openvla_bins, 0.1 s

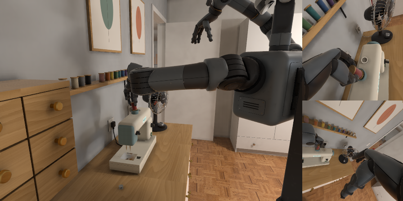R 272 -323 999, 0 98 22, -51 -18 84, 96, tips 17 -13 122, 29 106 124, 6 107 125, -18 107 121. L -105 16 1128, 11 98 16, 50 8 -86, 26, tips 17 -26 124, 25 -68 125, 6 -68 124, -14 -43 56. Camera 585, -1 -98 -22

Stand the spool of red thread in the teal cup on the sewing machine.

128 128 128 128 128 128 255 128 128 128 128 128 128 128 128 128 128 128 128 128 130 128 130 127 131 29 128 128 128 128 128 128 128 128 128 128 128 128
